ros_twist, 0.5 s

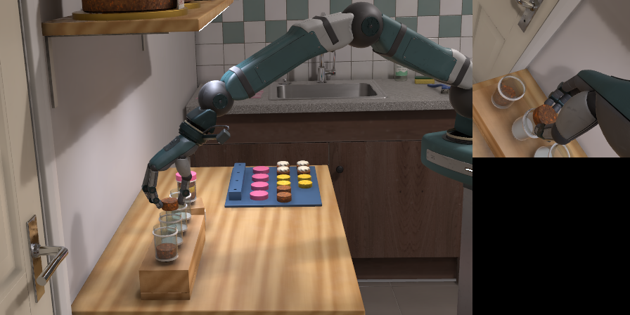R 789 -105 173, 0 0 -100, 99 -16 0, 31, tips 15 24 124, 21 70 125, 4 69 126. Base. Camera 1238 1236 643, -40 -88 -26, -91 42 -3

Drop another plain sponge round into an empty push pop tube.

twist: {linear: {x: 0.001, y: 0.000, z: -0.030}, angular: {x: 0.00, y: 0.00, z: 0.00}}
gripper: {position: 0.031}
thumb: {thumb_x: -0.001, thumb_y: -0.007, thumb_z: 0.002}
index: {index_x: 0.000, index_y: 0.006, index_z: 0.001}
middle: {middle_x: 0.000, middle_y: 0.004, middle_z: 0.000}
cmd_vel: {linear: {x: 0.000, y: 0.000}, angular: {z: 0.000}}
